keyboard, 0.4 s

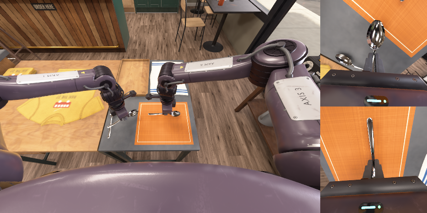R 33 587 334, 0 100 0, -3 0 100, 6. L -197 582 300, 0 100 0, 54 0 -84, 6. Base. Head 0 57. Camera 646, 0 84 54, 100 0 0

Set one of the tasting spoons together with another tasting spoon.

R> a9 f6 s55 e1 x6 L> d2 r2 w2 e11 x6
